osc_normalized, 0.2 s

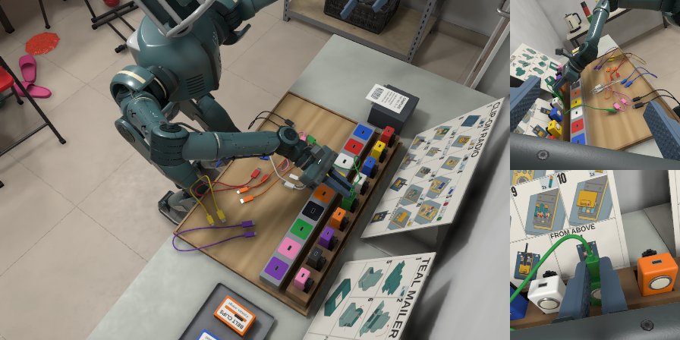R 680 -154 115, 93 -1 -36, -1 -100 -1, 12. L 476 287 304, -8 -98 -19, -77 18 -61, 110. Base. Camera 774 -768 1081, -29 47 -84, 85 52 0

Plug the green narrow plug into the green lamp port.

[0.000, 0.000, 0.031, 0.000, 0.000, 0.000, 1.00, 0.000, 0.000, 0.000, 0.000, 0.000, 0.000, -1.00, 0.000, 0.000, 0.000]
